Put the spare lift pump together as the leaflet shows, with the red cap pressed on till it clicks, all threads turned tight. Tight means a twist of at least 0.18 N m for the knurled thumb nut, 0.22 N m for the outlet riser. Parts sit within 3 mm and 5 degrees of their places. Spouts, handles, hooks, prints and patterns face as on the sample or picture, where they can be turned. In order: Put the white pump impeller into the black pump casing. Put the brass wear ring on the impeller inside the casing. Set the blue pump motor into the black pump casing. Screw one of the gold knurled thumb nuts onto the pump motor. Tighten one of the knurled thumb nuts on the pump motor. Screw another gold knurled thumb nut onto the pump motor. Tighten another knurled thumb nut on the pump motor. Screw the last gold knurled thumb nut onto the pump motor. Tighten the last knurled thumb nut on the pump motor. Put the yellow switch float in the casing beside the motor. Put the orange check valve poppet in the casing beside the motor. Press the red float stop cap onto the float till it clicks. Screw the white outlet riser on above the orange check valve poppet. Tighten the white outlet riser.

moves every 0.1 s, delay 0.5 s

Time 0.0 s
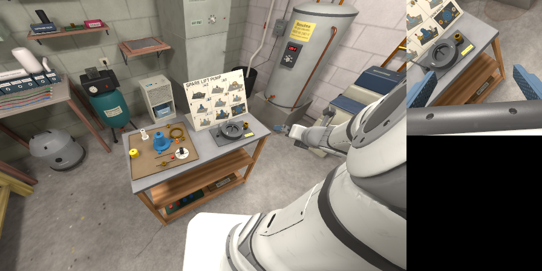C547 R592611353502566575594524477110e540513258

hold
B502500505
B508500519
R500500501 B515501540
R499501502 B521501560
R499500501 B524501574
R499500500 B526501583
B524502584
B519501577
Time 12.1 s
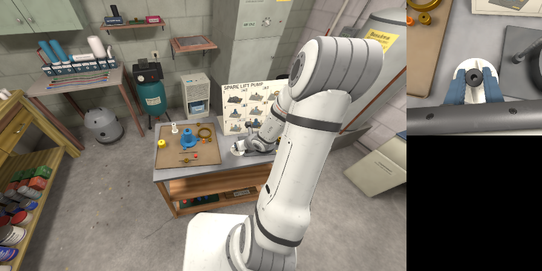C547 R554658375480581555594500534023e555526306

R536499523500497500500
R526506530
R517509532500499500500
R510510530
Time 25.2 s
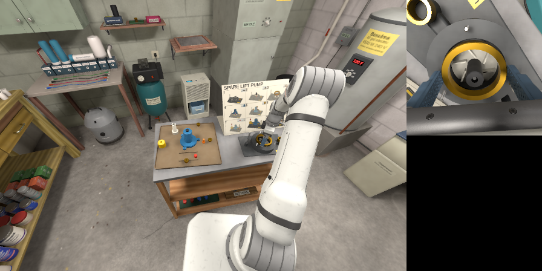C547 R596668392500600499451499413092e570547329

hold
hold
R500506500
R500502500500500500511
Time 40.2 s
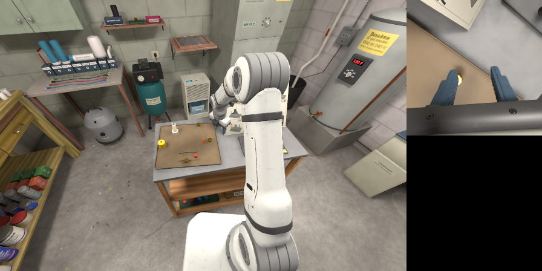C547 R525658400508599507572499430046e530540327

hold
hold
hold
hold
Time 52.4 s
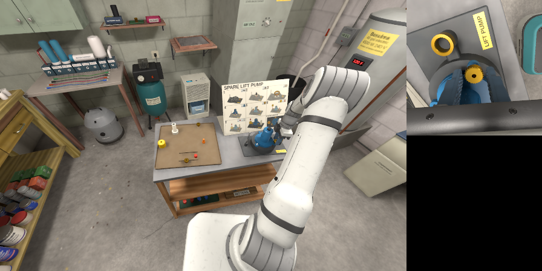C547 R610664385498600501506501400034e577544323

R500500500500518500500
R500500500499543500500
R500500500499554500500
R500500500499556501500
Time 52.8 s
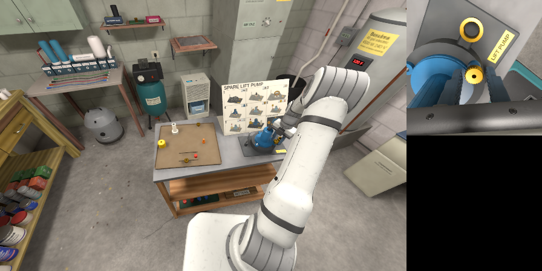C547 R610664385497600500569502428033e577544323

R500500500499556501500
R500500500498556501500
R500500500498556501500
R500500500498556501500
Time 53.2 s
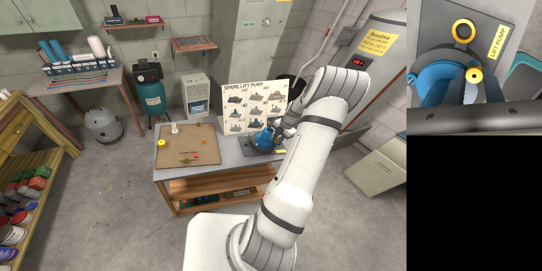C547 R610664385498600501527501404025e577544323

R500500500499556501500
R500500500499555501500
R500500500498556501500
R500500500498556501500
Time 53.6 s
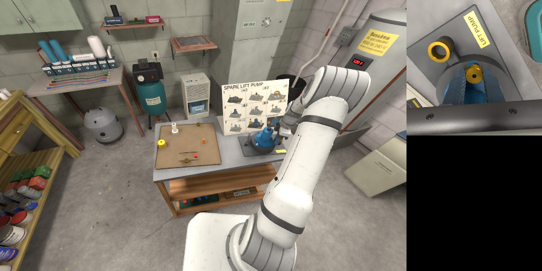C547 R610664385498600501446499416025e577544323

R500500500499556501500
R500500500499556501500
R500500500499556502500
R500499500499556502500
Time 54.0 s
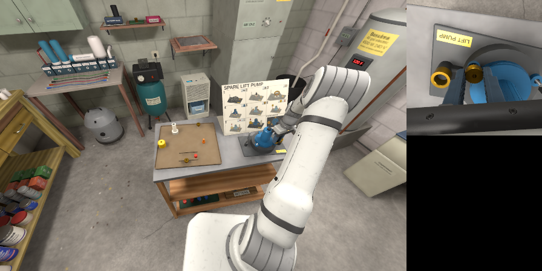C547 R610664385498600501402498482025e577544323

R500499500499556501500
R500499500499556501500
R500499500499556500500
R500499500499556500500
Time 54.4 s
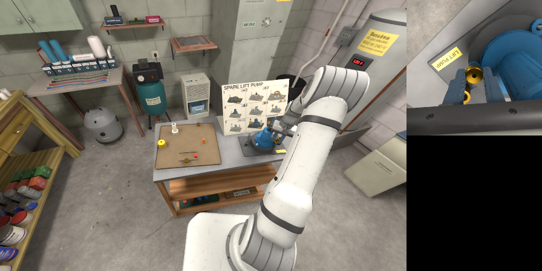C547 R610664385498600500415498552025e576544323

R500499500499556501500
R500499500499556501500
R500499500498555501500
R500499500498555501500
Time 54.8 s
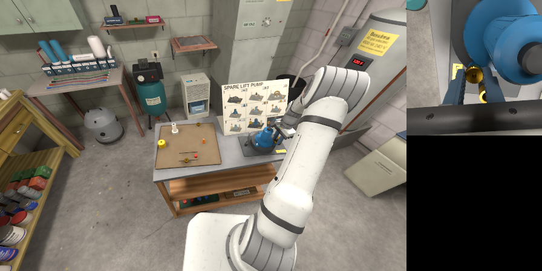C547 R610664385497600501492499600025e577544323

R500499500499556501500
R500499500499556501500
R500499500498556501500
R500499500498553501510
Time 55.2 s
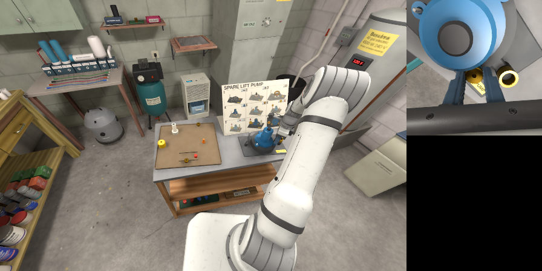C547 R610664385498600501560501580025e577544323

R500499500499535501509
R500500500500516500500
R500500499500505500500
hold
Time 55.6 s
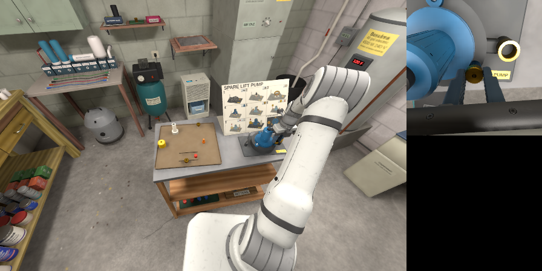C547 R610664385498600501600502499025e577544323

R500500500500500500500
hold
R500500500
hold
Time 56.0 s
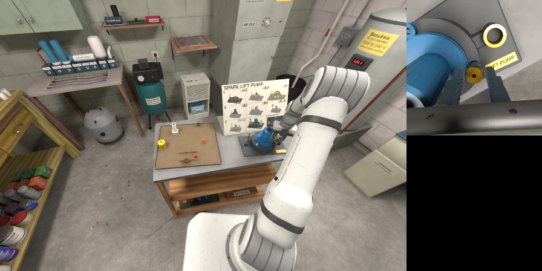C547 R610664385498600501594502466034e577544323

hold
R500500500501477500500
R500500500501454500500
R500500500501445499500
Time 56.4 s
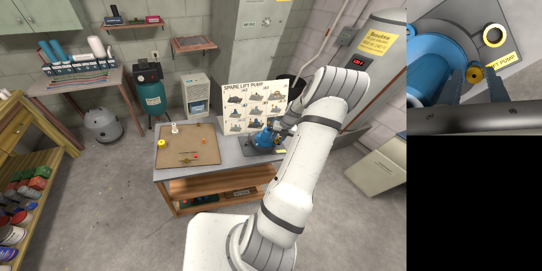C547 R610664385498600501594502466034e577544323

R500500500501444499500
R500499500501444499500
R500499500502444500500
R500500500502444500500
R500500499501444499500
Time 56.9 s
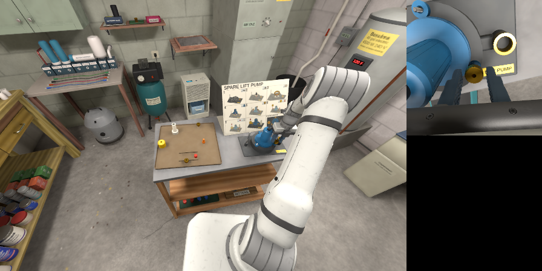C547 R610664385497600500600503508034e577544323

R500500499501444499500
R500500500501444499500
R500500500501445499500
R499500500501444499500
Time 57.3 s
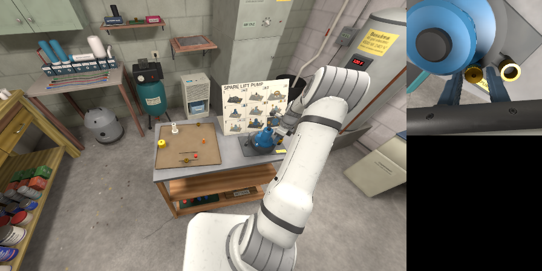C547 R610664385497600501561501580034e577544323

R500499500501444500500
R500499500501444500500
R500500500501444499500
R500500500501444499500
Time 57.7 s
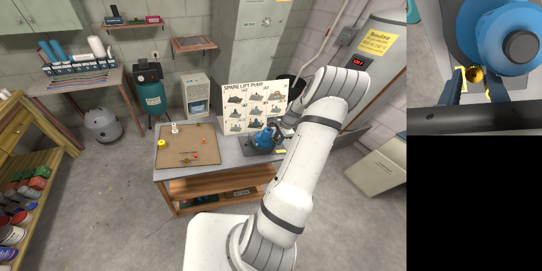C547 R610664385498600501472499596034e577544323

R500500500501444499500
R500500499502445500500
R500500500502445500500
R500499500501444499500
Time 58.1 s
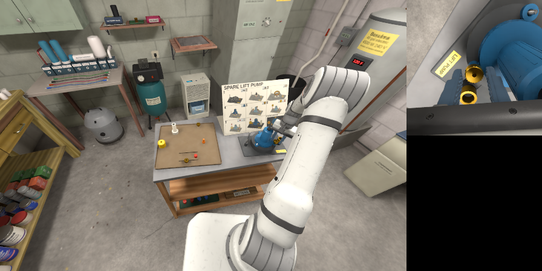C547 R610664385498600500410498544034e577544323

R500500500501444499500
R500500500501444499500
R500500499501444499500
R500499500502444499500
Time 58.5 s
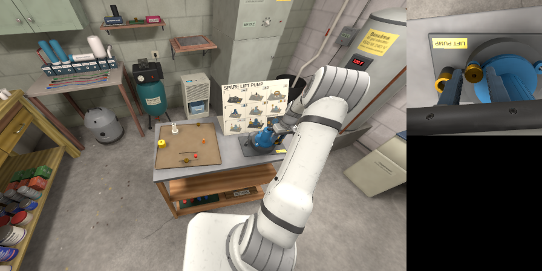C547 R610664385497600501407498463034e577544323

R500499500502444499500
R500500500501444499500
R500500500501444499500
R500500500501448500483
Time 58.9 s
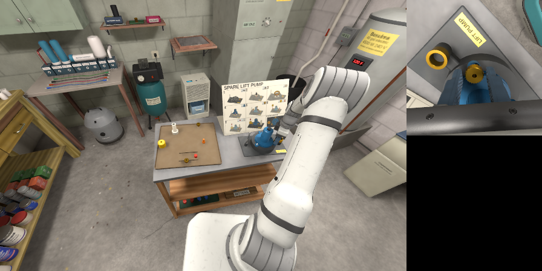C547 R610664385498600500455499411034e577544323

R500500499501465500500
R500500500500487500500
R500500500500518500500
R500500500499542500500
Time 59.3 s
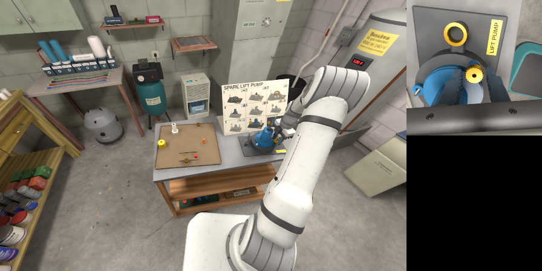C547 R610664385498600501546501411034e577544323

R500500500499553501500
R500500500499555501500
R500500500498555501500
R500500500498555501500
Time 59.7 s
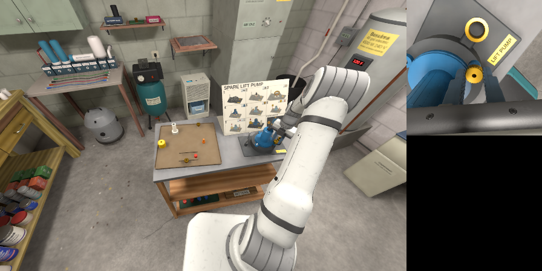C547 R610664385497600501562502422025e577544323

R500500500498555501500
R500500500498555501500
R500500500498555501500
R500499500498555501500
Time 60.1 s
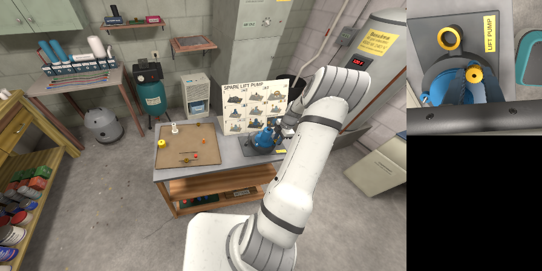C547 R610664385498600501487501401025e577544323

R500499500499555501500
R500499500499555502500
R500499500499556502500
R500499500499556502500
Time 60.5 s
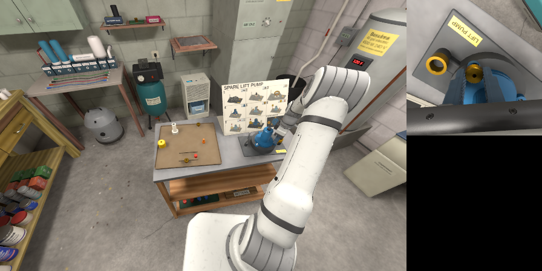C547 R610664385498600501425499434025e577544323

R500499500499555501500
R500499500499555501500
R500499500499555501500
R500499500499555501500
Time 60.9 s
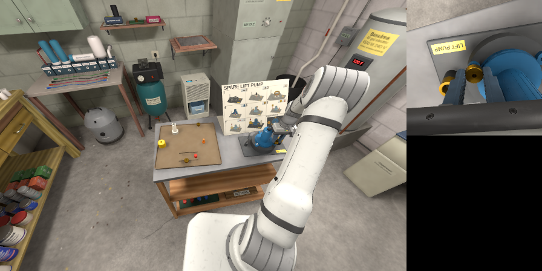C547 R610664384498600500402498520025e577544323

R500499500499555501500
R500499500499555500500
R500499500499555500500
R500499500498555501500
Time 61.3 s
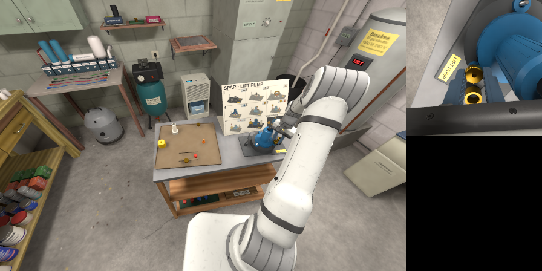C547 R610664384497600500448498585025e577544323

R500499500498555501500
R500499500499555501500
R500499500499555501500
R500499500499555501500
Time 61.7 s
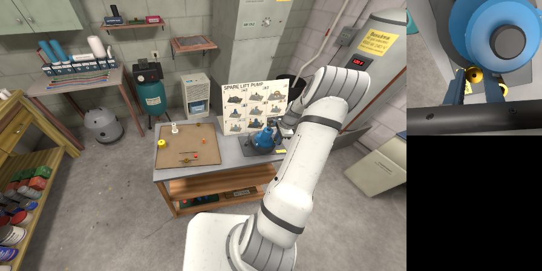C547 R610664385498600501527499596025e577544323

R500499500499555501500
R500499500499551502500
R500499500499532502500
R500499500500512501500
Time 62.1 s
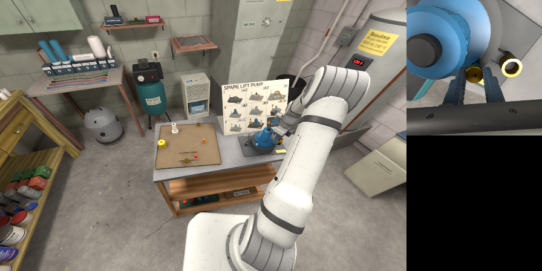C547 R610664385498600501589501546024e577544323

hold
hold
R500499500500507500500
R500499500500513501500
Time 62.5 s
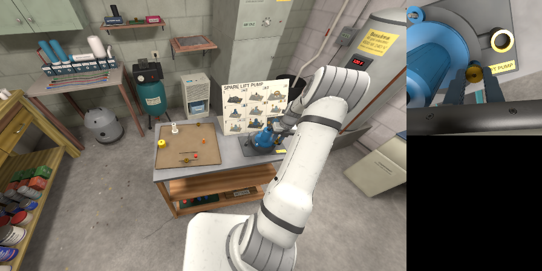C547 R610664384498600500598502480024e577544323

R500499500500510501500
R500499500500504500500
hold
hold
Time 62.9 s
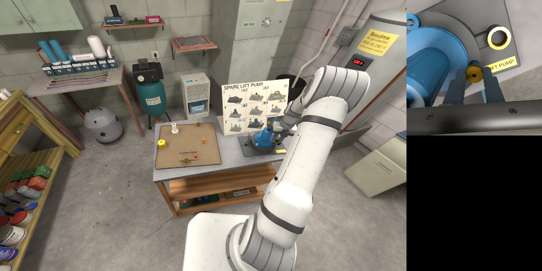C547 R610664384498600501597502475024e577544323

R500499500500500500510
hold
hold
hold
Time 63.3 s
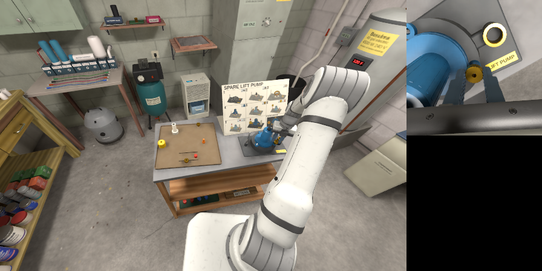C547 R610664384498600500594502466024e577544323

hold
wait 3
R500500500500496500500
R500500500501477500500
R500500500501456500500
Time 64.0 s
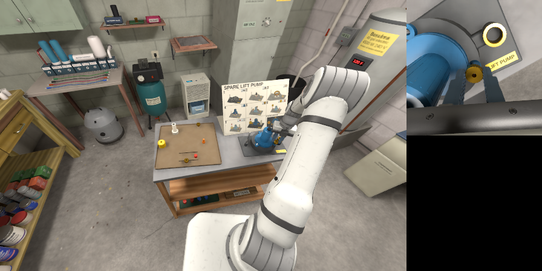C547 R610664384498600500594502466025e577544323

R500500499501446499500
R500500500501444499500
R500500500501444500500
R500500500501444500500
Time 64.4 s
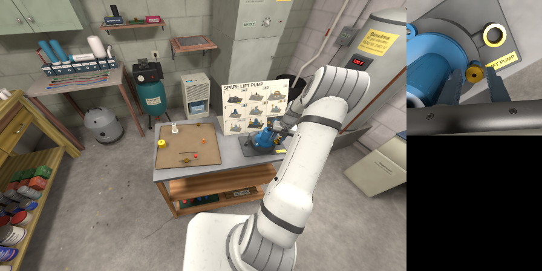C547 R610663385498600501596502472034e577544323

R500500500502444499500
R500499500502444499500
R500499499501445499500
R500500499501445499500
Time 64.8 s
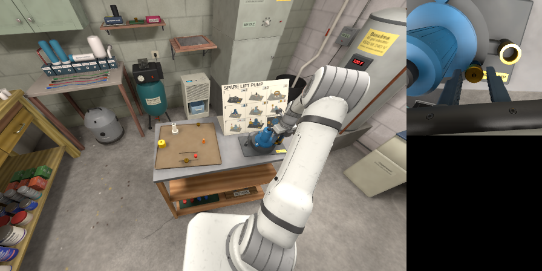C547 R610664385498600500587502548034e577544323

R500500500501444500500
R500500500501444500500
R500500500501444499500
R500500500501447499482
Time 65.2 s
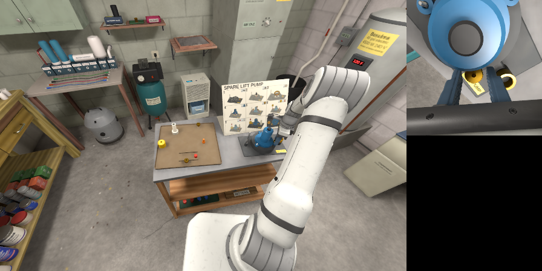C547 R610663385498600501523500597034e577544323

R500500500501465499500
R500500500500488500500
R500499500500517500500
R500499500499541501500
